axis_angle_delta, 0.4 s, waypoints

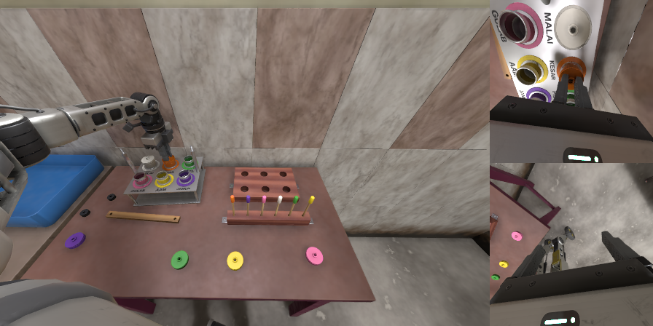R 269 -401 1052, 0 0 -100, -34 -94 0, 110. L 502 451 928, 0 0 -100, 99 15 0, 13. Base. Camera 118 22 1342, 70 21 -68, 28 -96 0

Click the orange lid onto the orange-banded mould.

right position: 0.1 0.1 0.1; rotation: -0.82 0.57 0.00 0.1
left position: 0.0 0.0 0.5; rotation: 0.08 0.66 -0.75 0.1; gripper: 0.7
